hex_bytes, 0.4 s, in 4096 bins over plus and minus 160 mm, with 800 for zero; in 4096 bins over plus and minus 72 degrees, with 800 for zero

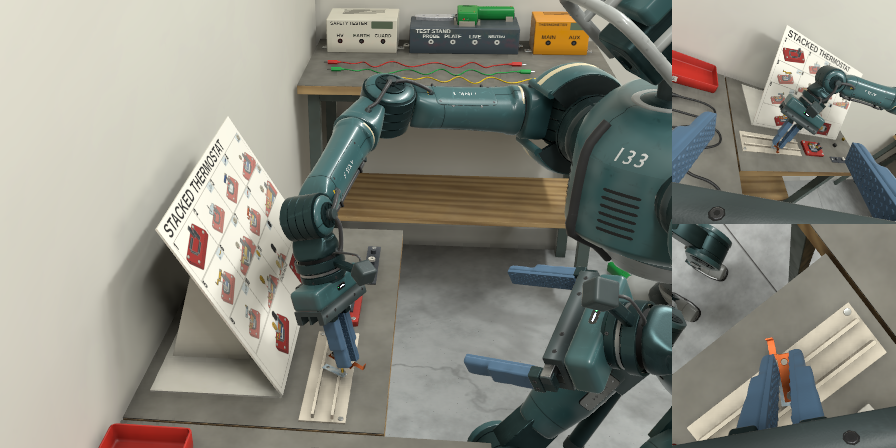R 0 704 956, 24 95 -22, -53 -6 -85, 10. L 160 485 718, -78 23 58, 48 -37 79, 110. Base. Camera 754, -1 46 89, 100 2 0

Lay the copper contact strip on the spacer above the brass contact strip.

6CE5E974E75182F9B4EA6800800800800800800000800800800
